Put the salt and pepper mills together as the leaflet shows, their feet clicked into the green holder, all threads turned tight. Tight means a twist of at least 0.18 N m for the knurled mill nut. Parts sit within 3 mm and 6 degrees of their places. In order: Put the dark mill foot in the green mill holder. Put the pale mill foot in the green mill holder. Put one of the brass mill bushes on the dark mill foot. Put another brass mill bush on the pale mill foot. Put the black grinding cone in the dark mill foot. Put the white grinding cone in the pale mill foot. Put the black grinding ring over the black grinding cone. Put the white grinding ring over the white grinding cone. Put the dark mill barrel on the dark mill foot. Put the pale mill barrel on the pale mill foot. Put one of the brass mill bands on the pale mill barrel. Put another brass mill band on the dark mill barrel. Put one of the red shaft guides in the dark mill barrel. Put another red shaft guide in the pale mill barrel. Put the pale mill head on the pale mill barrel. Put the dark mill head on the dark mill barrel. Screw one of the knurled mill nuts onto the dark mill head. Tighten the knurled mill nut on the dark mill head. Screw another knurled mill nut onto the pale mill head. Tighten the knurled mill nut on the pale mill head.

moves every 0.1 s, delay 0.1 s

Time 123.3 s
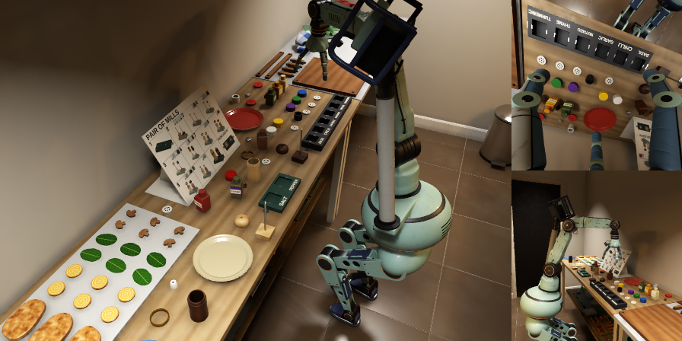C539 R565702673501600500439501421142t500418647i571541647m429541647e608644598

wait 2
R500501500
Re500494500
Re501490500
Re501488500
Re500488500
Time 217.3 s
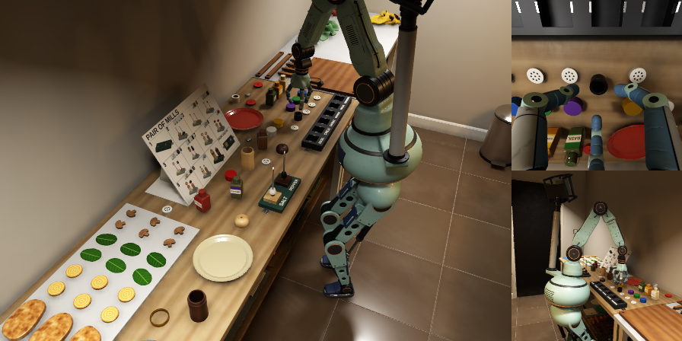C539 R551750683500600500417500444058t500463647i532519647m467519647e576612647

R499525498t500506500m504498500
R500526499t500506500i495497500m504498500
R500521500t500506500i495497500m504498500
R500514500t500506500i495497500m504498500
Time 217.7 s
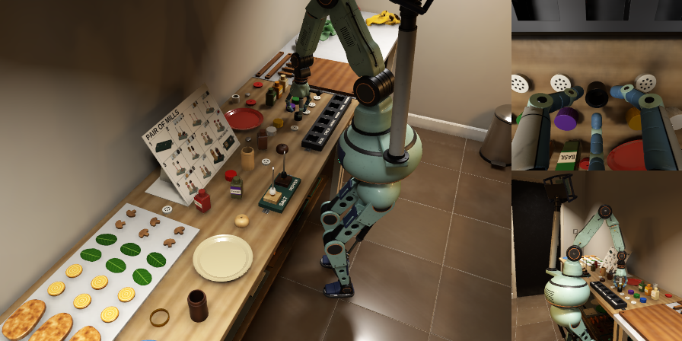C539 R551760683500600500417500444044t500471647i526515647m472516646e570618654

R500507500t500506500i495497500m504498500
Rt500506500i495497500m504498500
Rt500506500i495497500m504498500
Rt500500499i499499499m504497500
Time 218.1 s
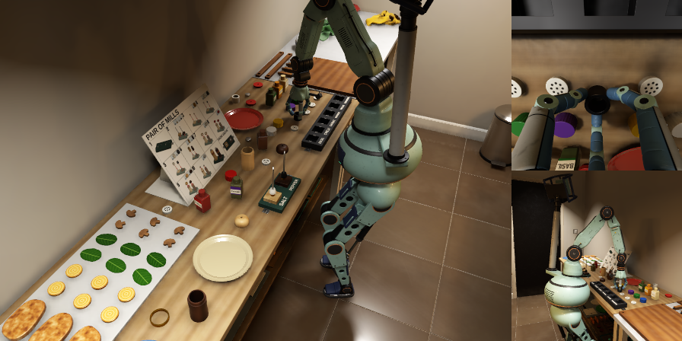C539 R551762683500600500417500444034t500477647i521513648m476514647e569619655

Rt500503499i495497498m503498499
Rt500508496i489493495m509494496
Rt500514494i484491492m514492493
R500497500t500511496i487492494m511494495
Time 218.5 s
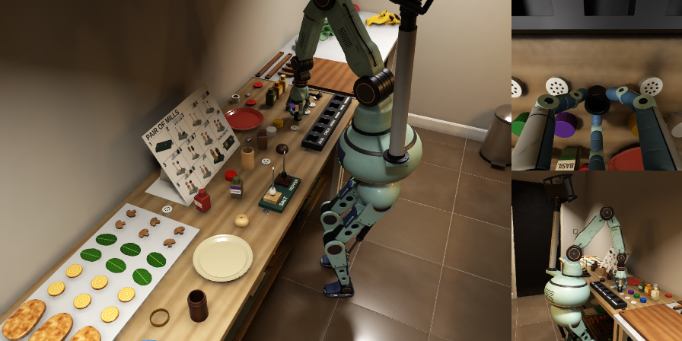C539 R551762683500600500417500444032t500478646i520512647m477513646e569619655

R500485500
R500471499
R499459493
R497453486m512494495
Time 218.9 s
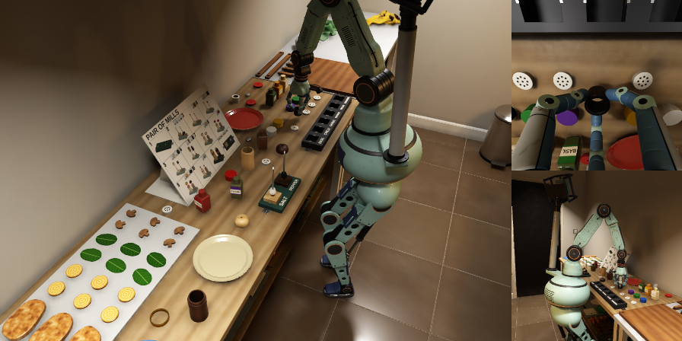C539 R551750681500600500417500444032t500478647i520512647m477513646e576612647

R494457474t500512495i486490493m514493494
R492465461t500513494i484490492m516492493
R490475453t500514494i483489491
R489483449
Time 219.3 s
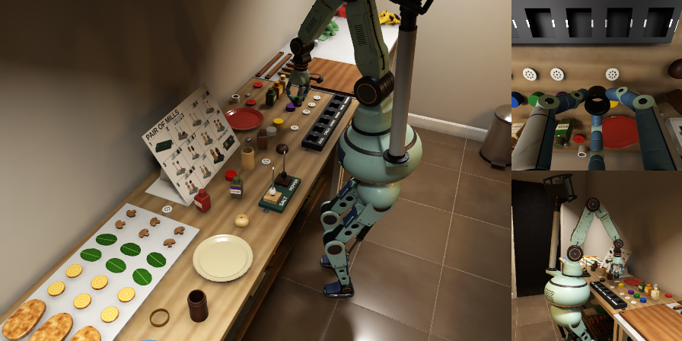C539 R548735666500600501417500444031t500478646i520512647m477513646e588604630

R488485447
R488485446
R489486447
R489486447
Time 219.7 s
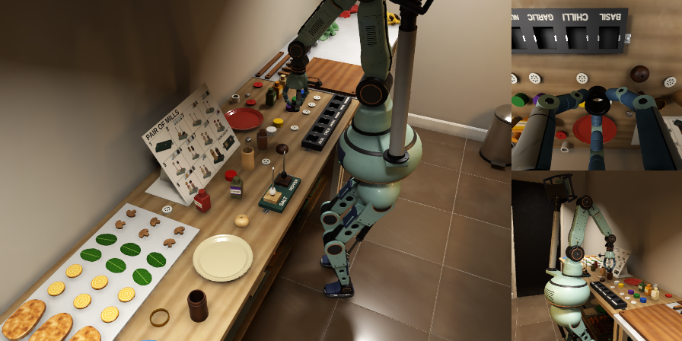C539 R543728643500600502417501444031t500479646i520512647m477513646e597601621

R488485447
R488485447
R489486446
R489486447498499500500
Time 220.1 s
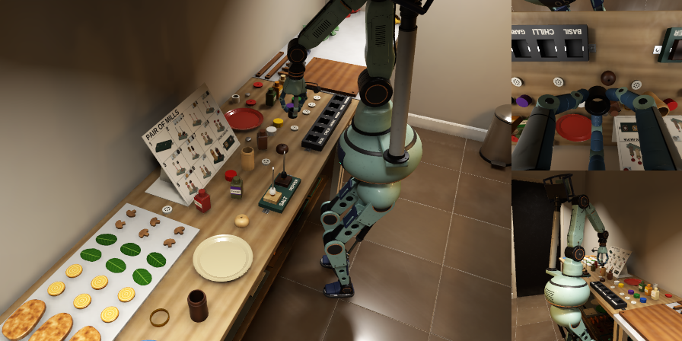C539 R539722621500600502417501444031t500479646i520512647m477513646e602600619

R488485446
R489486447
R489486446
R489486446
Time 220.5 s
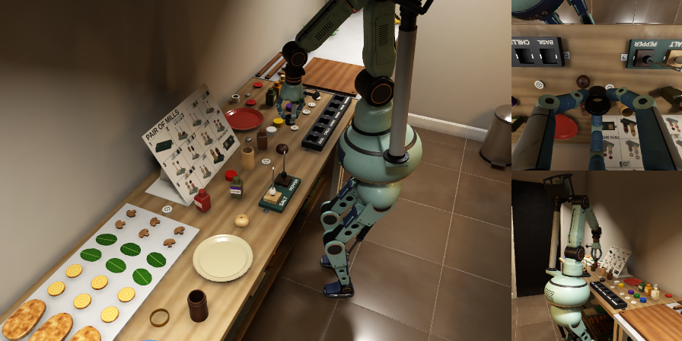C539 R534715597499600501418500443031t500479646i520512647m477513646e600600618

R489486447499500499500
R489488446
R489500449
R490515453
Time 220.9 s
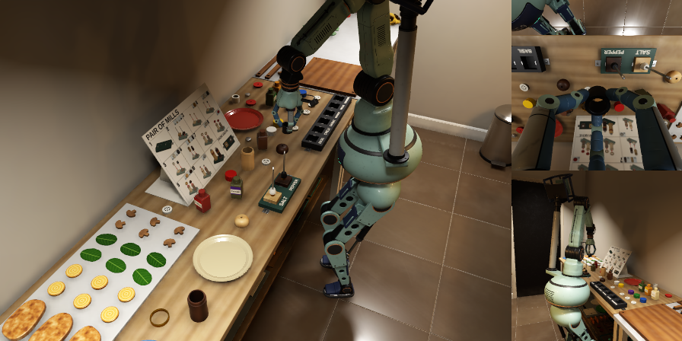C539 R530711575500600502418501443031t500479646i520512647m477513646e592602613

R493534468
R496548485
R499555495
R500555499m516491492
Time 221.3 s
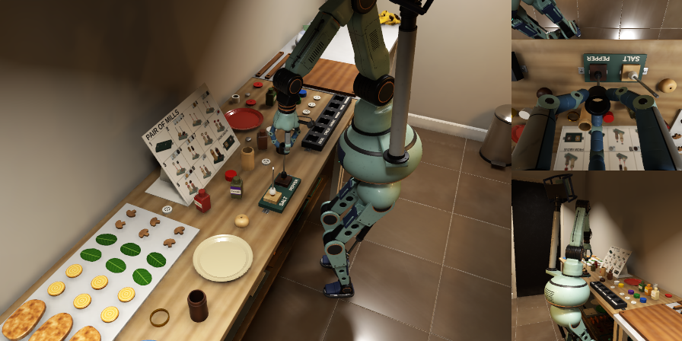C539 R528730566500600501418501443031t500479646i520512647m477513646e578607603

R500544500
R500531500
R500517500
hold
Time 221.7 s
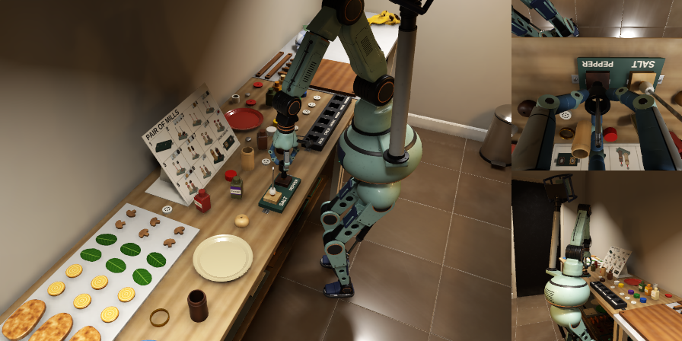C539 R528744566500600501418501443031t500479646i520512647m478513646e570613597

hold
hold
R501502500
R501504500499500500500
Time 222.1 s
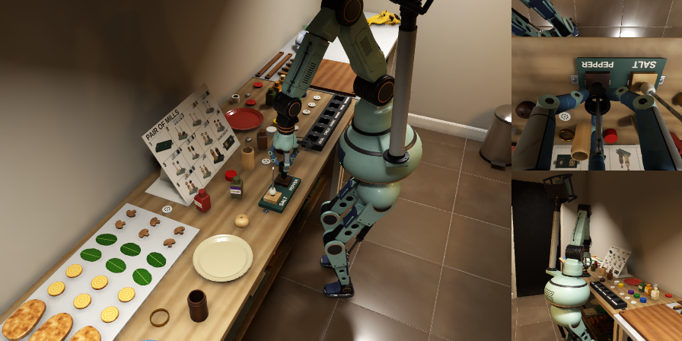C539 R528744566500600501418500443031t500479646i520512647m478513646e570613597

R500507500
R500508500i484488492
R500509500
R500508500
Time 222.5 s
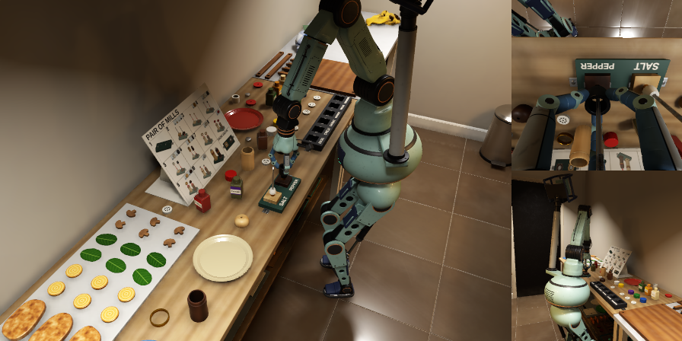C539 R528748566500600500418500443031t500478646i520512647m478513646e568614596

R500506500
R500503500
R500501500
hold
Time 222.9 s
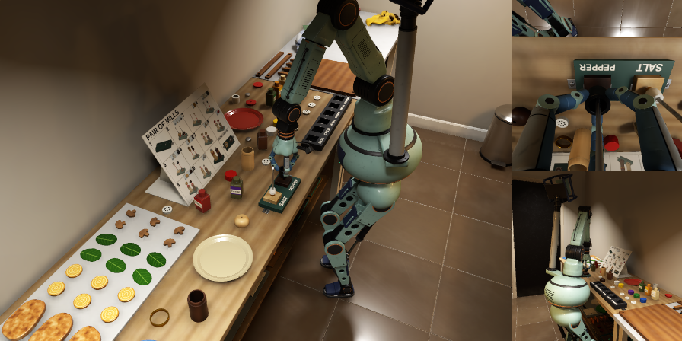C539 R528750566500600500418500443031t500478646i521511647m478513646e566615595

hold
Rt500507497i491494496m508495497
R500499500t500501500i499500500m501500500
R500497500t500498500i502501500m498501500
R500494500t500496500i504502500m497502500
R500484500503498500500t500488500i509505500m491505500
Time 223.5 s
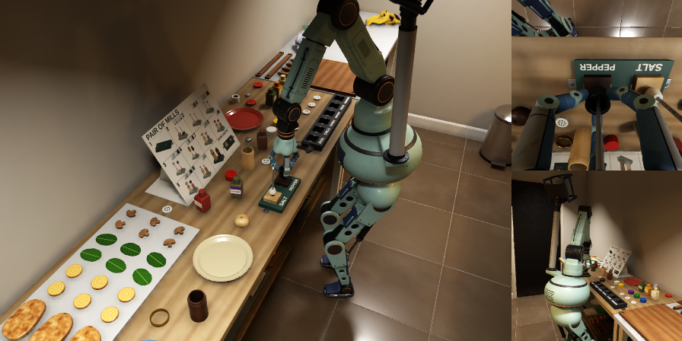C539 R528748566500600500418500443036t500476647i523513647m476515646e567614596

R500473499505496499500t500484499i512507499m488507500
R501460499506495499500t500488500i509505500m493504501
R500452501505494499500t500495500m497501500
R498451508504493500500i501501500
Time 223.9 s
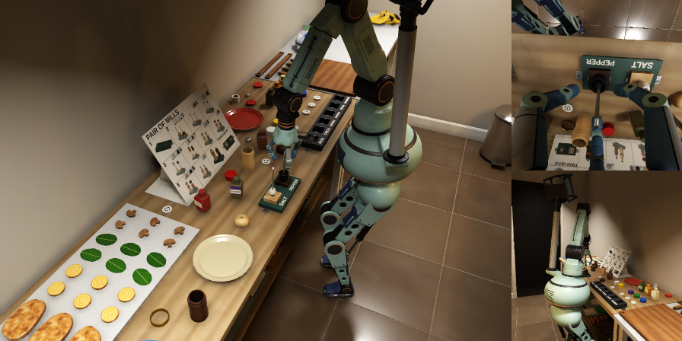C539 R528732566501600507422505437061t500462646i533519647m467520647e576609600

R495456517502492500500
R490471531501492500500
R487486543500493499500
R485498549500493499500
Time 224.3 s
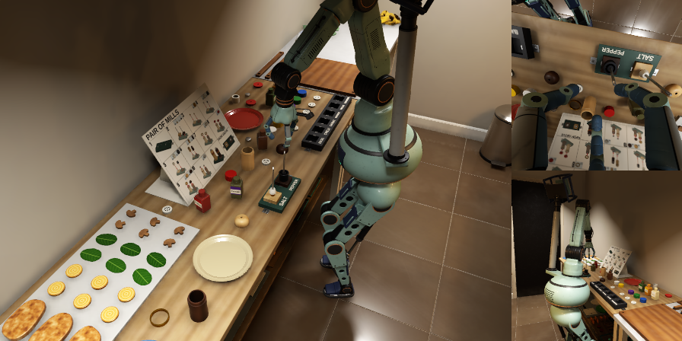C539 R524719579500600508430506429060t500462647i533519647m467519646e584605609

R484505551501493500500
R485508550501493501500
R485509549501493501500
R485509550501492501500
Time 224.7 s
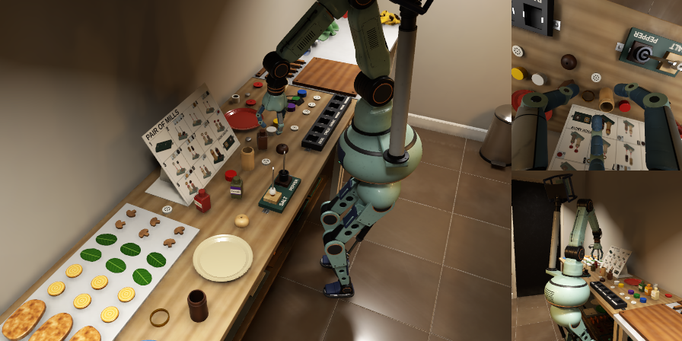C539 R517721601499600508438506422060t500462647i533519647m467519646e583604614

R485509550501492500500
R485508550501493500500
R484508550501493501500
R485509550501493501500
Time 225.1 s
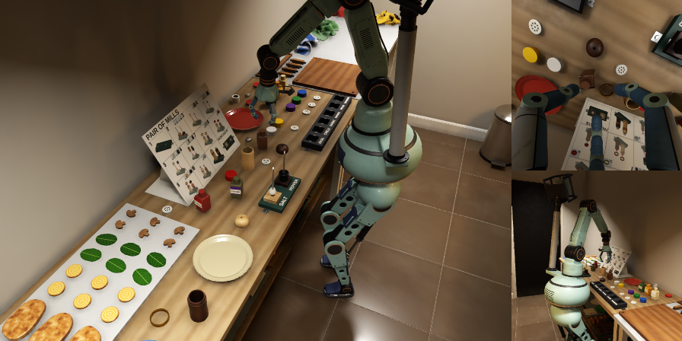C539 R511725623498600508448506415060t500462647i533519647m467519646e578606618

R485509549501493500500
R484509550501493500500
R484509551501493501500
R485508551501493501500
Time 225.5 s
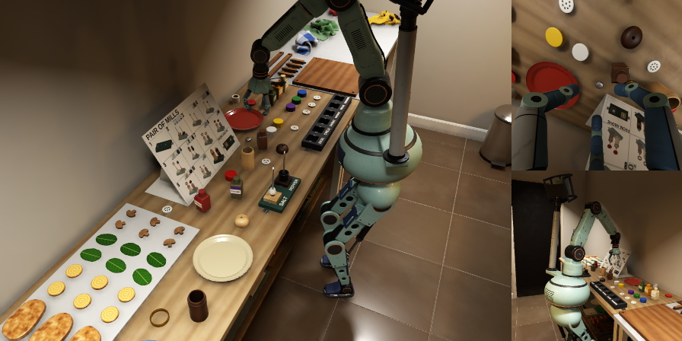C539 R504728645497600508457506410060t500462647i533519647m467519646e570610625

R485508550501492501500
R485509549501492500500
R485509550501493500500
R485508551501493501500
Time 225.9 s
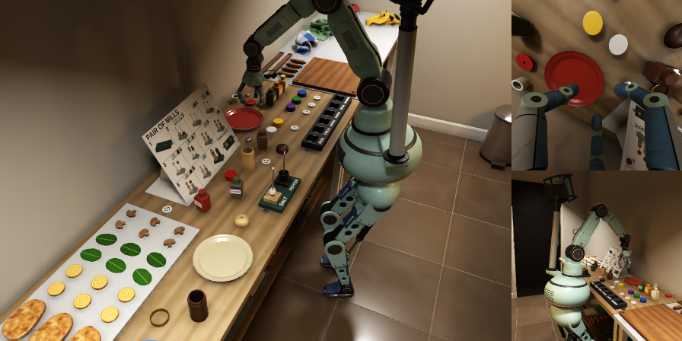C539 R497732666496600507468506405060t500462647i533519647m467519646e562616635

R485508551501493501500
R485508549501493500500
R485509550501493500500
R485509550501493501500
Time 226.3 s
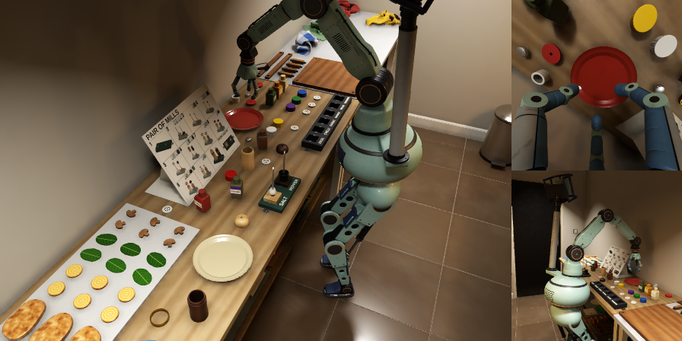C539 R490735689496600507479506402060t500462647i533519647m467519646e555625647

R485508549501493501500
R485508550501493501500
R485509549500493501500
R486513548500492500500
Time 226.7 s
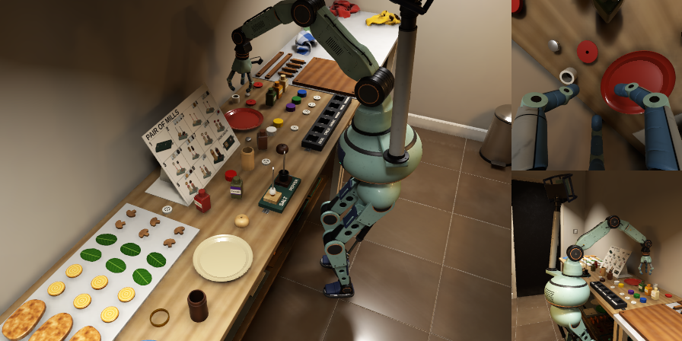C539 R484739710494600506489506401060t500462647i533519647m467519646e549638659

R487518544501493500500
R491521530501495501500
R495521515501496501500
R499513505
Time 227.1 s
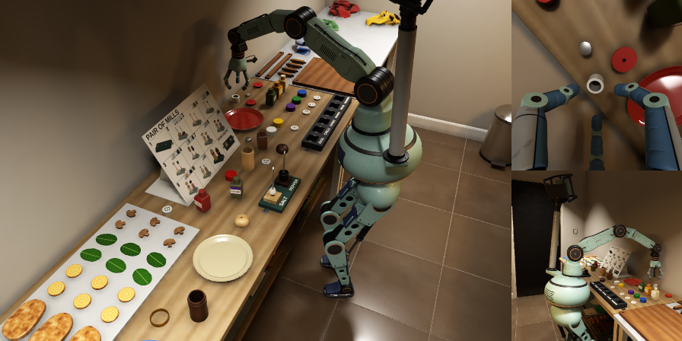C539 R479747724494600506498506400060t500462647i533519647m467519646e545653668

hold
hold
hold
hold
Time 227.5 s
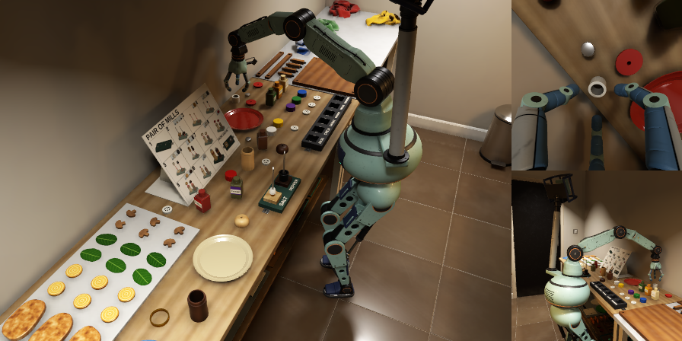C539 R480748724493600507499506400060t500462647i533519647m467519646e545653669

R496509499t500505500i495497500m504498500
R494519499
R495525500t500505500m504498500
R498524500t500505500i495497500m504498500
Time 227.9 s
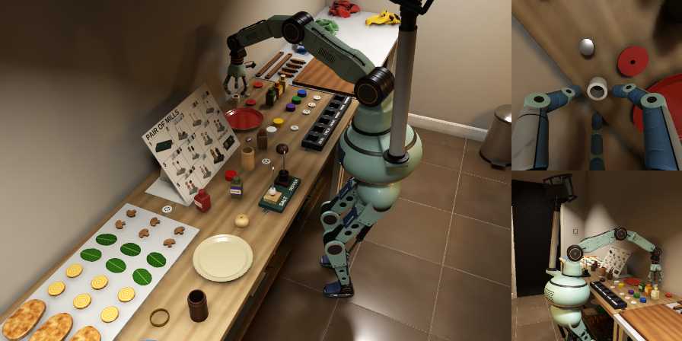C539 R478755724494600506499506400051t500467647i529517647m471517646e543658669

R500520500t500505500i495497500m504498500
R501514500t500505500i495497500m504498500
R500506500t500505500i495497500m504497500
Rt500505500i495497500m504497500
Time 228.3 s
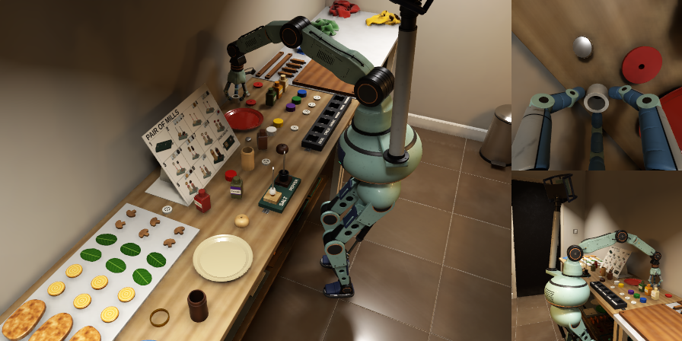C539 R478761724493600507499506400040t500473647i523513647m475515646e542661670

Rt500505500i495497500
R500500500t500505500i495497500m504498500
Rt500501499i498499499m501500500
Rt500506497i492495496m507496497
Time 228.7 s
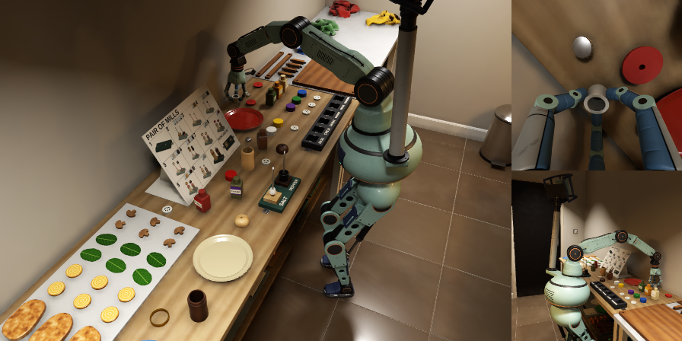C539 R478761724493600507499507400034t500476647i521512648m477514647e542661670

Rt500511495i486491493m513492494
R500498500t500514494i483489491m517490492
R500486500
R500472499t500509497i489493495m511494496
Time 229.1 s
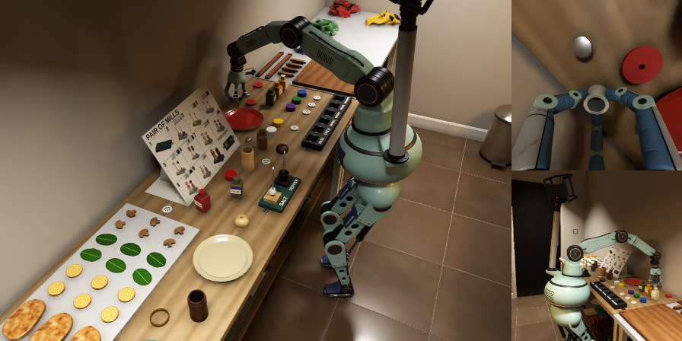C539 R478759724493600506499506400031t500477646i520511647m478512646e542660670

R500458497
R502452493i488492494m511494495
R504454481t500511496i486491493m513493494
R506462468t500512495i485490492m515492493
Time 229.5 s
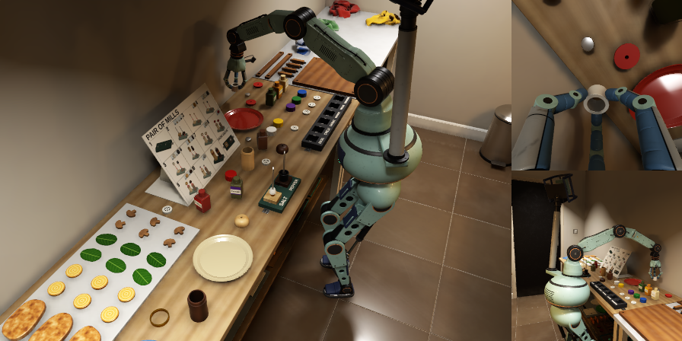C539 R479740720493600507499507400032t500476646i520511647m478512646e546647665

R508473457500502500500t500513495i484490492m516492493
R510484451500504500500
R511490448499506499500t500511495i486492493m513493494
R511491449499508499500t500512495i484491492m514492493
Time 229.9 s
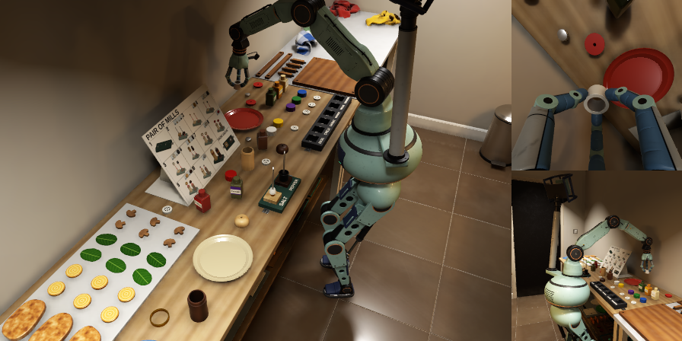C539 R483732700493599507493507400031t500477646i520511647m478513646e552631652

R511492448499508499500t500513495i484490492m515491493
R511492448499508499500
R510491448500508500500
R510491449500508500500
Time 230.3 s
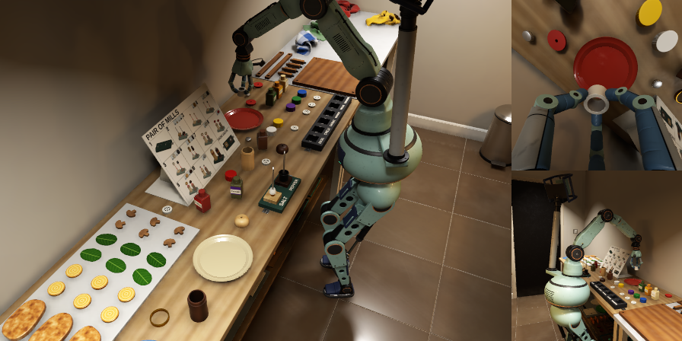C539 R488728677494599508481507402031t500477646i520512647m478513646e558620639

R511491447499509499500
R511492448499508499500
R511492447499508500500
R511491448499508500500
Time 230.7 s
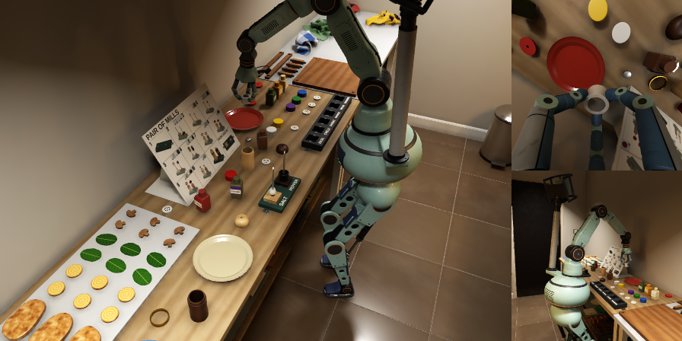C539 R493724654495599509468507405031t500477646i520512647m478513646e565613629

R511491447499508499500
R510491448499508499500
R510492449499508500500
R511492448499508500500
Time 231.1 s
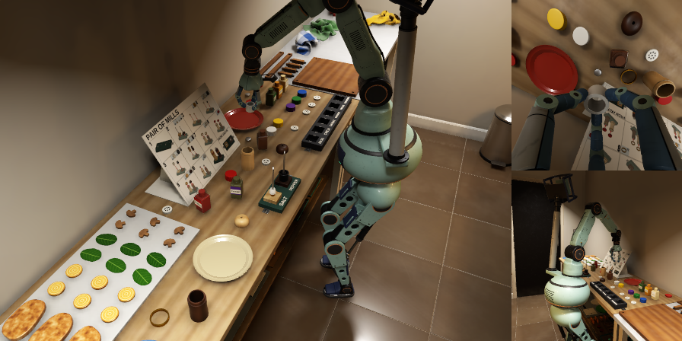C539 R498721631496599509457507410031t500477646i520512647m478513646e572609620

R511491448499508499500
R510491447499509499500
R510492448499509500500
R511492448499508500500
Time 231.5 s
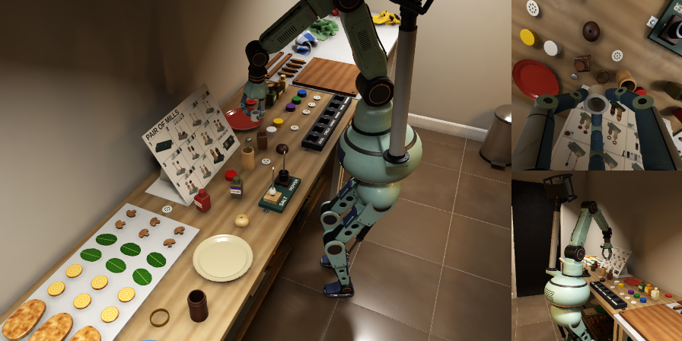C539 R503717608498599510445507417031t500477646i520512647m478513646e576607614

R512491447499508499500
R511491448499508499500
R510492448499508500500
R510492447499508500500
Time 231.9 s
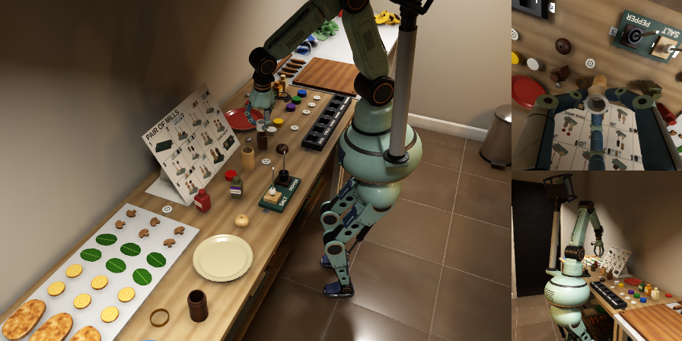C539 R508713585499600510435507424031t500477646i520512647m478513646e578607608

R510492447499508500500
R510492447499508499500
R511492448499508499500
R511495449500508500500
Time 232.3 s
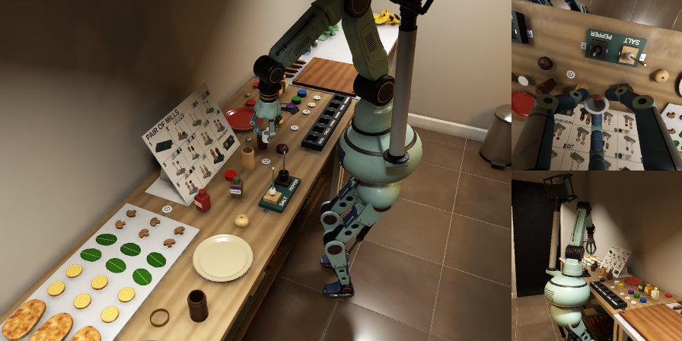C539 R513709562500600510426507433031t500477646i520512647m478512646e576609601

R510508452500509500500
R508523458499508500500
R505537474499506500500
R502549488499505500500
